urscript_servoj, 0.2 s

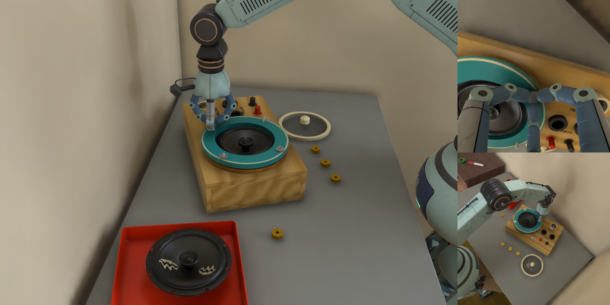R joints -4 46 71 0 58 80, 617 44 123, 0 0 -100, 25 -97 0, 13, tips 0 -15 132, 12 7 132, -13 7 132. Torso joints 318. Base. Camera 318 918 688, 23 -78 -58, -96 -28 1
servoj([-0.0695, 0.8078, 1.2443, -0.0035, 1.0147, 1.3889])
rq_move(231)
set_thumb([0.000, -0.015, 0.132])
set_index([0.012, 0.007, 0.132])
set_middle([-0.013, 0.007, 0.132])
set_torso([0.318])
set_base([0.000, 0.000, 0.0000])

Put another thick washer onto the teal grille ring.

servoj([-0.0694, 0.8145, 1.2483, -0.0035, 1.0032, 1.3888])
rq_move(255)
set_thumb([0.000, -0.012, 0.130])
set_index([0.007, 0.005, 0.129])
set_middle([-0.008, 0.003, 0.128])
